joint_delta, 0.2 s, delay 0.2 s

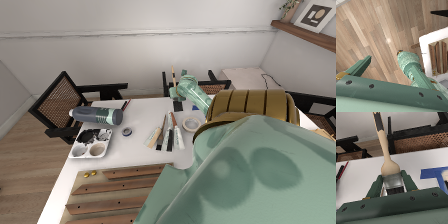R joints -12 32 39 114 45 -89 58, 351 -626 885, 44 -50 -75, -76 -65 -2, 50. L joints 7 135 0 104 163 -94 38, 385 432 1182, 0 0 -100, 0 -100 0, 110. Torso joints 326. Base. Head -62 45. Camera 109 -72 1364, 33 -62 -71, -88 -47 0

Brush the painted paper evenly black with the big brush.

R602466357554421409585490 L500500500499500500500500 B500500500 E500500
